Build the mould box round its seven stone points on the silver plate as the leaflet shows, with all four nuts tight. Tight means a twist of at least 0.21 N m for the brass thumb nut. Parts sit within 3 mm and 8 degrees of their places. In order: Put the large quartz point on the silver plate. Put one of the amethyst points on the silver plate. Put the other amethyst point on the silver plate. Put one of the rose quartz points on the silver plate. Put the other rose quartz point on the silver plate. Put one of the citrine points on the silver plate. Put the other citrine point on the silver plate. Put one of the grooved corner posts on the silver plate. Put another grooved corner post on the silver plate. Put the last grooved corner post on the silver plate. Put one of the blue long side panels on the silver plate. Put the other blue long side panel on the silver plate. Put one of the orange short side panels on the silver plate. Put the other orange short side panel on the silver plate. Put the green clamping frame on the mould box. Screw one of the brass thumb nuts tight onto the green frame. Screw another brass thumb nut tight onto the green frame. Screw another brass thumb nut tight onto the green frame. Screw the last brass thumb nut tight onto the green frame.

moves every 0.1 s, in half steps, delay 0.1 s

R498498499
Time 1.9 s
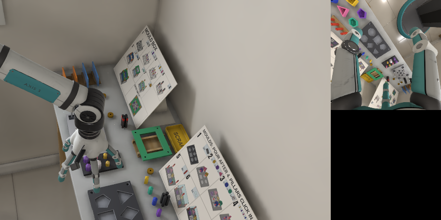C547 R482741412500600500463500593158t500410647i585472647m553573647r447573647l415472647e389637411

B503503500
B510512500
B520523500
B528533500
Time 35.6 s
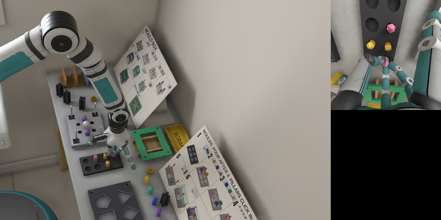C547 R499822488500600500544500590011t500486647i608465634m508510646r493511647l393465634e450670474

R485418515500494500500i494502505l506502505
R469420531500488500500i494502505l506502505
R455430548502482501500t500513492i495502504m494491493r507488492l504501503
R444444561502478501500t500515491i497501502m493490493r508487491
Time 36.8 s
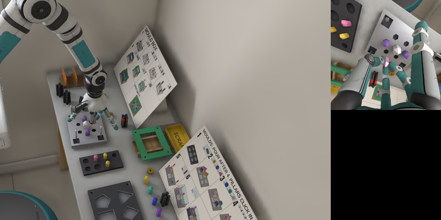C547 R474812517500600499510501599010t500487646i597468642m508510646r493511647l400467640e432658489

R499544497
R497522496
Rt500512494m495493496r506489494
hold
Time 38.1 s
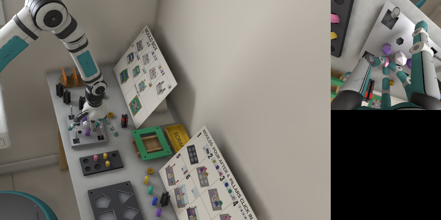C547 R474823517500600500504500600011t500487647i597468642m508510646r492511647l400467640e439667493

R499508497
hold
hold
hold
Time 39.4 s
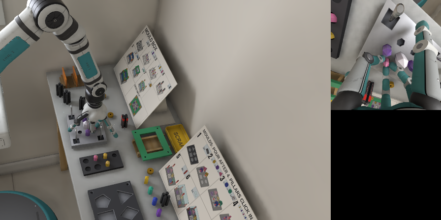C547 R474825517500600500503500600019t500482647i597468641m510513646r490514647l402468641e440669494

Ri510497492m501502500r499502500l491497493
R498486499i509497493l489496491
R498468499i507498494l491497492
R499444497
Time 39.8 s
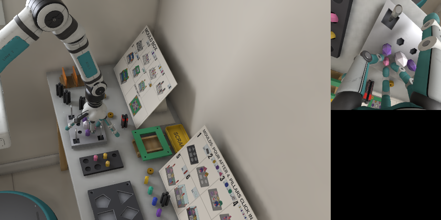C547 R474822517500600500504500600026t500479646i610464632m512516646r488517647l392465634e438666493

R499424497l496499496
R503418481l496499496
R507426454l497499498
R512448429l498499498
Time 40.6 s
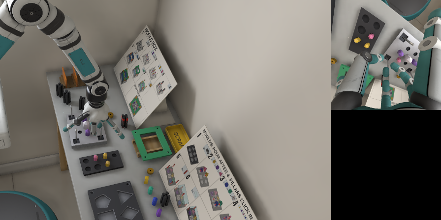C547 R478804496500600500503500600026t500479646i613464629m512517646r488517647l388464630e431653477

R511540422
R508540440
R504536468
R501526487
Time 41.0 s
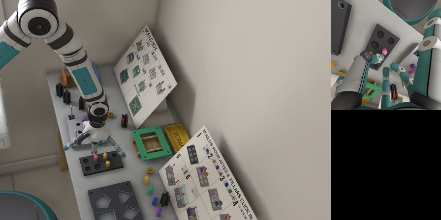C547 R481813481500600500503500600026t500479646i613464629m512517646r488517647l387463629e439657470

R500512496
hold
hold
R498508499500496500500
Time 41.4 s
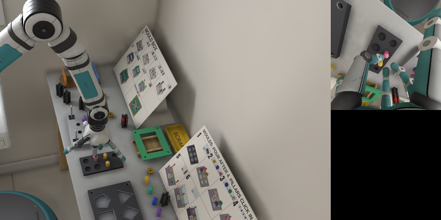C547 R481816480500600500503500600026t500479646i613464629m512517646r488517647l387463629e442660470

R496520498500492500500
R498532499500492500500
R498536499
R498534499
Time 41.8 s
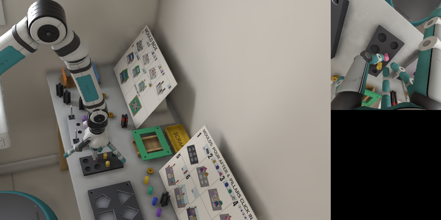C547 R481822480500600500499500600026t500479646i613464629m512517646r488517647l387464629e446664471

R498528499
R498514499501500498500
hold
R499498497
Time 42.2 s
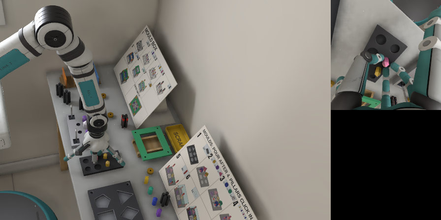C547 R480826481500600500499500600026t500479646i613464629m512517646r488517647l387464629e448667472

hold
Rt500501500m499499500r501498500
Rt500505500m497496500r503496500
Rr503495500
Rt500505500m497496500r503495500
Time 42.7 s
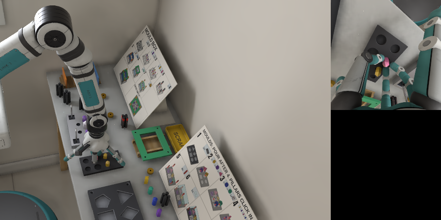C547 R481826480500600500499500600021t500482647i613464629m511515647r489515647l387464629e449667472

Rt500505500m497496500r503495500
Rt500505500m497496500r503495500
Rt500501500m500499500r501498500
Rt500506496i499500501m497495496r504495496l502500502
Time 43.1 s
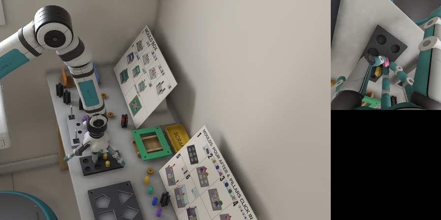C547 R481826480500600500499500600013t500486647i613464629m508512648r492511648l387464629e448667472

R498496499t500512492i496501503m493491493r507491492l505502505
R496478503500498500500t500516489i493502506m491488491r509488490l506502505
R492456510500496500500l506502505
R477446533500486500500t500515491i494502505r508489492l506502505
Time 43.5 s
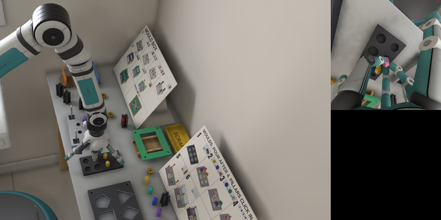C547 R480823481500600500498500600010t500487646i608465633m508511646r493510646l392465633e447666472

R461446559500476500500t500514492i494502505l506502505
R453448577500472500500i494502505l506502505
R450454582500470500500i494502504l506502504
R448464586502466501500i497501502l505501503
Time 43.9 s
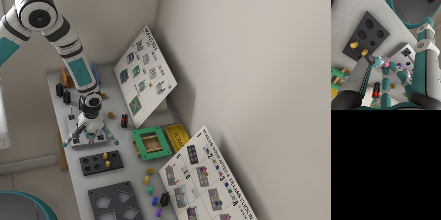C547 R471811497501600499477501597010t500487646i601467640m508511646r493510646l399467639e433655479

R447472588501466503500
R446486587501466503500i498501501l504501502
R448502583502466501500i497501502m492488492l504502502
R460532565502474501500l504502502
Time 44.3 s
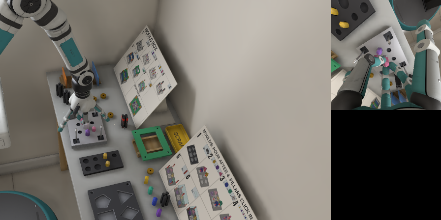C547 R461807514500600499456501590010t500487646i598468641m508511646r493510646l404468642e426653486

R474556543502484501500i497501502l504502502
R488560518502492501500i498500501l505501502
R495546504
R496522498
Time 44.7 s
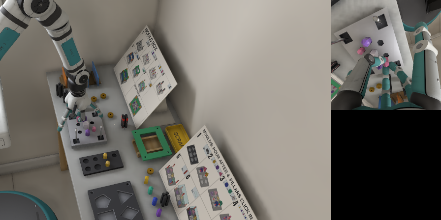C547 R456820523500600500446500584010t500487646i595469643m508511646r493510646l410471644e429662498

hold
R499498497
hold
hold
hold
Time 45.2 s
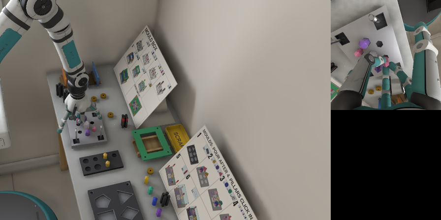C547 R456820523500600500446500584010t500487646i595469643m508511646r493510646l410471645e430662498

R499500497
R501504498500502500500
R501508498
R499508497500502500500
R499508497
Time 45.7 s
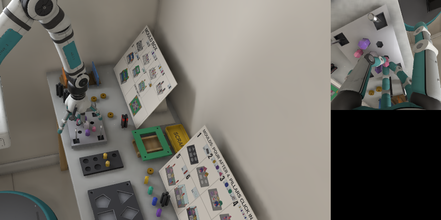C547 R456822523500600500447500585010t500487646i595469643m508511646r493510646l410471645e430663499

R499508497
R499508497
R498506499
R498504499
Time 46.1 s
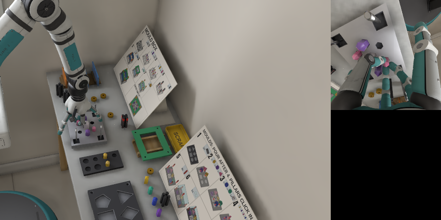C547 R456824523500600500448500585010t500487646i595469643m508511646r493510646l410471645e431665500

hold
hold
hold
Rt500508496m495494496r504495497
Rt500501500m500499500r500499500
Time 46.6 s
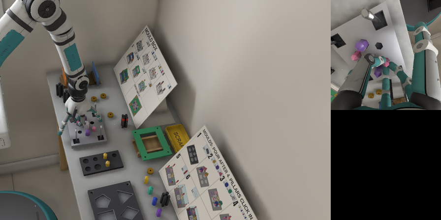C547 R456824523500600500448500585010t500487646i595469643m508511646r493510646l410471645e432666500

Rt500499500m500501500r500501500
Rm501501500r500501500
Rt500499499r500501499
Rm501501499r499501499
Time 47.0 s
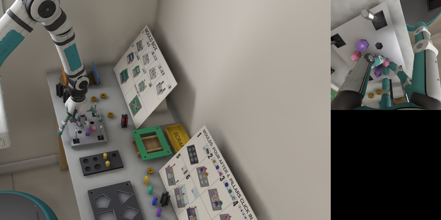C547 R456824523500600500448500585014t500485647i595469643m509512647r492511647l410471645e432665500

Rt500496499i501500499m503504499r497504499l498500499
Rt500495500i509497494m503504500r496504500l489497494
Ri513496490r497504501l484495491
Rt500498501i514496490l486495491
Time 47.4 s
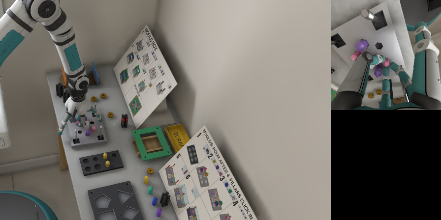C547 R456824523500600500448500585022t500481646i599468640m511516646r489515646l405469642e432665500

R499488497i510497492l488496491
R499468497i507498494l491497493
R506444489500504500500l493498494
R516430479500510500500i503499497
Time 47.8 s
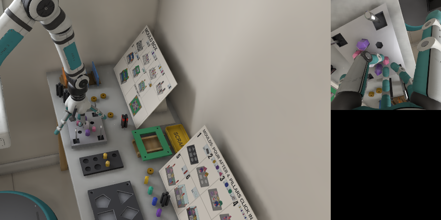C547 R456822523500600500448500585025t500480647i610464631m512516646r489516647l391465633e430663499

R530430462500518500500
R547444444500528500500
R558460431500534500500
R562472429500536500500
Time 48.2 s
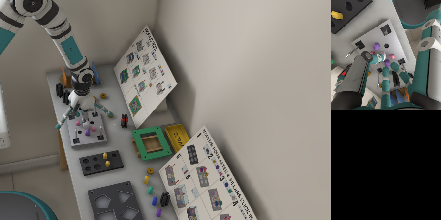C547 R463808515500600500460500592025t500480647i611464631m512516646r489516647l388464630e426654488

R562480429500536500500
R563490427498536499500
R563500427498536499500
R561508426498536499500
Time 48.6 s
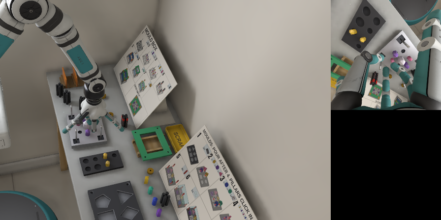C547 R477803500500600500486500599025t500480647i611464631m512516646r489516647l388464629e431652477

R554522434500534500500
R544542449500526500500
R528550465498516499500
R511546483498508499500
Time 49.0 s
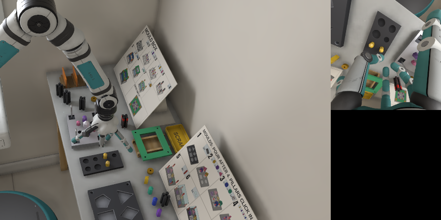C547 R489809486499600501511499599025t500480647i611464631m512516646r489516647l388464629e440658471

R501530494
R498512499
hold
R498498499501500498500
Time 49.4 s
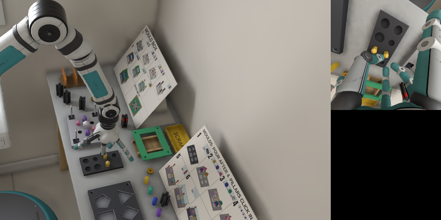C547 R490816484499600500514500599025t500480647i611464631m512516646r489516647l388464629e445663471

hold
hold
R499512497
R496526498
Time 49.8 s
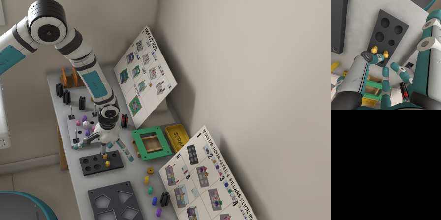C547 R490816484500600500514500599025t500480647i611464631m512516646r489516647l388464629e445663471

R496534498
R498534499
R499530497
R499522497
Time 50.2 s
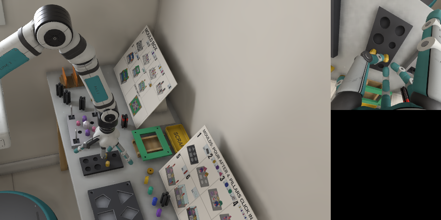C547 R490824484500600500514500599025t500480647i611464631m512516646r489516647l388464629e450669473

R498512499
hold
hold
hold
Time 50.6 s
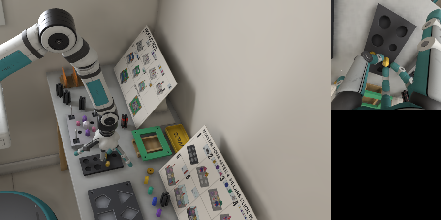C547 R490826484500600500514500599025t500480647i611464631m512516646r489516647l388464629e450670473

Rt500503500m498498500r502497500
Rt500505500i501500498m497497500r503496500
Rt500505500m497496500r503496500
Rt500505500m497496500r503496500
Rt500505500m497496500r503496500
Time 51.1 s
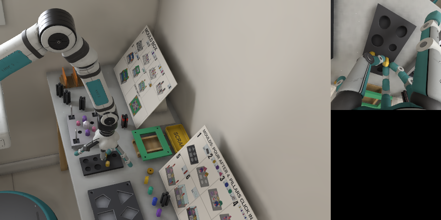C547 R490826484500600500514500599016t500484647i609465632m510514647r491513647l388464629e450670473

Rt500501500m497496500r501499500
Rt500499499m497496500
Rt500505497m498497498r503495497
R498490499t500512494i501499499m496494495r506491494l504501504
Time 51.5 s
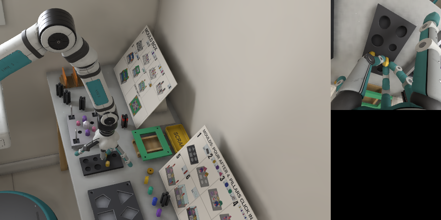C547 R490826484500600500514500599013t500484647i609465633m507511647r492512647l388464629e450670473

R496470498t500515493i498501502m495493494r507490494l506502505
R483454507500498500500i495501504
R457450520500496500500t500512494i495502504r506489494l506502505
R435456535500492500500i494502504m495492495r506489493l506502505
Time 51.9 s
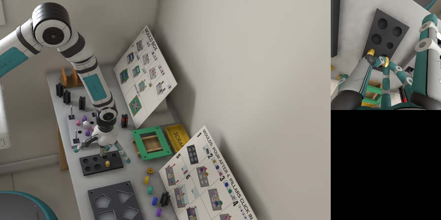C547 R486818486500600500513500599011t500487647i605466636m507511646r493512647l394466635e444663473

R423468545500490500500i496501503l506502504
R424478556500488500500t500512493i495502503r506488493l506502504
R433480568500488500500t500513492i495502503m494491494r507488492l506502504
R452478579500488500500t500515491i497501502m493490493r507486492l507502504
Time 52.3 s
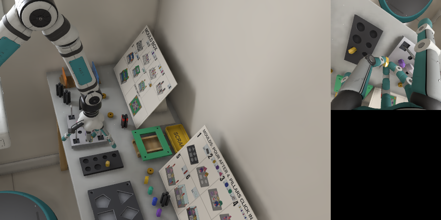C547 R472813497501600500505500600010t500487647i599468640m507510646r493511647l400468639e436657478

R479476589501486503500t500516490i496501502m492490492r508485491l507502504
R499482593501488503500i496501502l506502503
R513488594502490501500i497501502r508485490l505502503
R516508579502490501500i496501502m493490493l504501502
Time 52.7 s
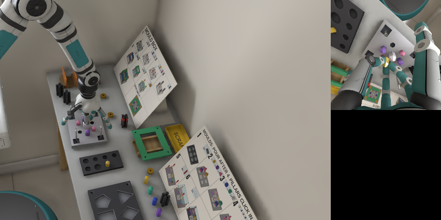C547 R468809517500600499496501600010t500487647i594469643m507510646r492511647l407470643e429656488

R511540554502492501500
R505556528i498501501
R502548508i498501500
R500528500
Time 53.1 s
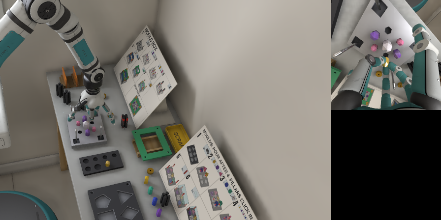C547 R471818527500600499492501600010t500487647i592470644m507510646r492511647l410471645e433664496

R499510497
Ri499500501
hold
hold
R499500497
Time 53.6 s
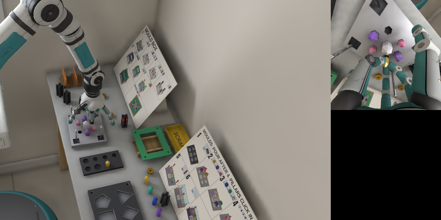C547 R471820527500600500492500600010t500487647i590471645m507510646r492511647l410471645e435667498

R499504497
R499508497500502500500
R499508497
R499508497
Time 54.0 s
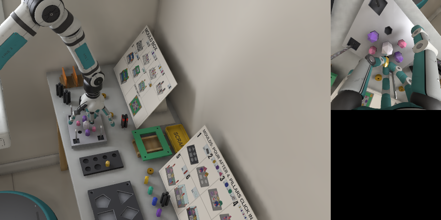C547 R471822527500600500493500600010t500487647i589471645m507510646r492511647l410471645e435668498

R499508497
R499508497
R499506497
R499504497
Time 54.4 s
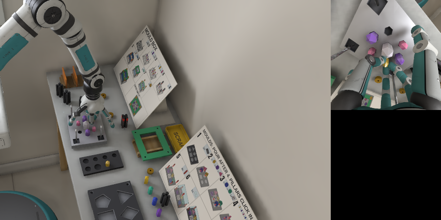C547 R471824527500600500493500600010t500487647i589471645m507510646r492511647l410471645e436669499

hold
Rm493491494r507484490
hold
hold
Rt500508496m497495497r504492496
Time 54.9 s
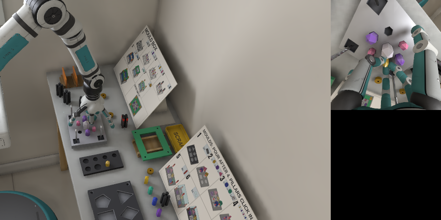C547 R471824527500600500493500600010t500487647i589471645m507510646r492511647l410471645e437670499

Rt500501500m500499500r501500500
Rt500499500m500501500r500501500
Rm500501500
Rt500499499m500501499r499500499
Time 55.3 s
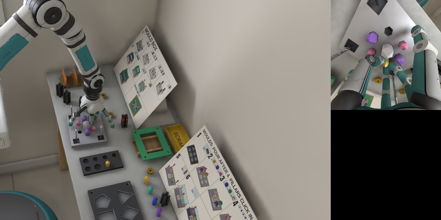C547 R471824527500600500493500600012t500486647i589471645m508511647r492513648l410471645e437670499

Rm501501499r499500499
Rt500495499i502500499m503504499r496504499l498500499
Rt500493499i512496493m504506500r495505499l488496493
Rt500494500i518494489m504504501r496504500l485495491
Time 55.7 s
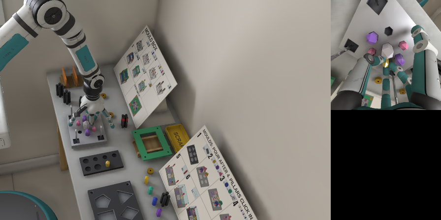C547 R471824527500600500493500600018t500483646i590471645m509513645r490514646l410471645e437670499

Rt500498500i518494488m502502501r498502500l485495490
R498486499t500500501l488496491
R498464499i506498495r500499500l491497492
R502438492500498500500i504499496l493498494
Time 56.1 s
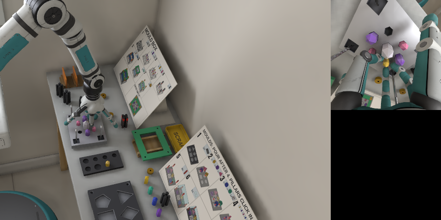C547 R471824527500600500493500600026t500479646i608465634m512516646r488517646l394466635e436669499

R506418481500496500500i503499497
R518420459500490500500i503499497
R530438430500482500500
R538458409500478500500
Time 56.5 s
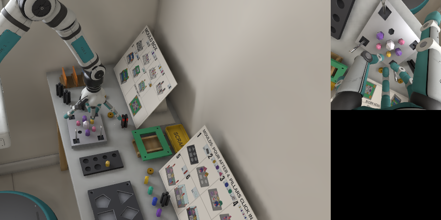C547 R473808523500600500489500599025t500479647i610464632m512516646r488516646l388464629e430658491

R543472400500476500500i503499497
R544486399500474500500i503499497
R544496399498474499500
R544504399498476499500
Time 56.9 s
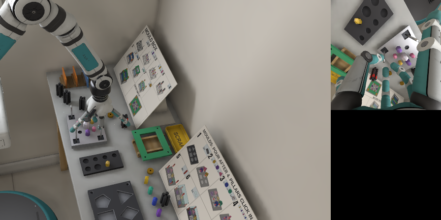C547 R482802503500600501471499596025t500479647i611464631m512516646r488516646l388463629e432653478

R544512399498476499500
R539528408498476499500
R532546424500480500500
R521554450500488500500
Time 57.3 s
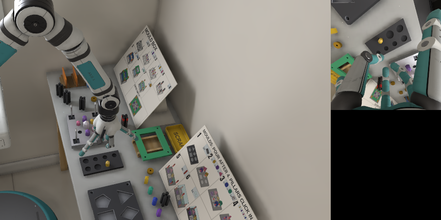C547 R491805481500600500454500589025t500479647i612464630m512516646r488516646l388463629e438656468

R509550475498494499500
R499534493
hold
R498500499
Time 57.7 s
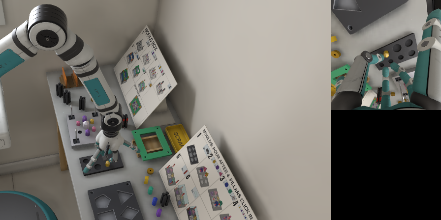C547 R494816475500600500448500586025t500479647i612464630m512516646r488516646l388463629e446663466

hold
hold
R498510499500496500500
R497522501500490500500
